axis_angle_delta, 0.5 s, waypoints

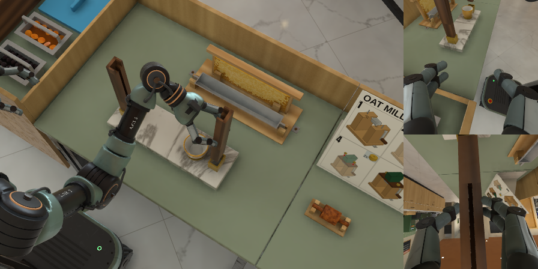R 540 -410 242, 1 -81 -58, 100 1 1, 34, tips 0 -25 145, 12 26 146, -12 26 146. L 363 140 196, 24 -75 -62, -96 -27 -4, 86, tips 0 52 145, 12 -51 147, -12 -50 147. Base. Camera 102 -633 1365, 34 21 -92, 54 -84 0

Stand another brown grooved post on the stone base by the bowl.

right position: 0.0 0.0 -1.3; rotation: -0.62 0.48 -0.62 0.6; gripper: 1.9; thumb: 0.0 2.5 -1.0; index: 0.0 -2.0 -0.7; middle: 0.0 -1.9 -0.6
left position: 0.0 -0.1 0.0; gripper: 8.6; thumb: 0.0 0.0 0.0; index: 0.0 0.0 0.0; middle: 0.0 0.0 0.0
base: 0.0 0.0 0.0
